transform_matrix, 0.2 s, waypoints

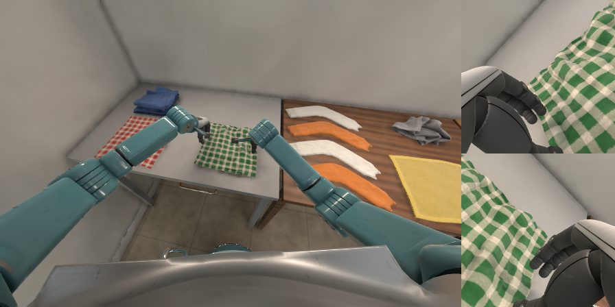R 541 -129 867, 1 0 -100, 97 -26 1, 42, tips 15 18 124, 21 75 126, 4 75 126. L 604 90 867, 2 0 -100, -96 29 -2, 42, tips 15 -18 124, 21 -76 126, 4 -75 125. Base. Head -3 54. Camera 127 -4 1396, 58 -3 -81, -5 -100 0
right matrix: 0.255 0.967 0.014 0.541 0.967 -0.255 -0.002 -0.129 0.001 0.014 -1.000 0.867; gripper: 0.042; thumb: 0.015 0.018 0.124; index: 0.021 0.075 0.126; middle: 0.004 0.075 0.126
left matrix: -0.290 -0.957 0.015 0.604 -0.957 0.290 -0.004 0.090 0.000 -0.016 -1.000 0.867; gripper: 0.042; thumb: 0.015 -0.018 0.124; index: 0.021 -0.076 0.126; middle: 0.004 -0.075 0.125
base: 0.000 0.000 0.000
head: -0.051 0.949

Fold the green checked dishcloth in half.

right matrix: 0.255 0.967 0.016 0.543 0.967 -0.255 -0.002 -0.129 0.002 0.016 -1.000 0.852; index: 0.022 0.075 0.126; middle: 0.004 0.075 0.125
left matrix: -0.290 -0.957 0.006 0.607 -0.957 0.290 -0.004 0.087 0.002 -0.007 -1.000 0.851; gripper: 0.043; thumb: 0.015 -0.018 0.125
head: -0.055 0.942
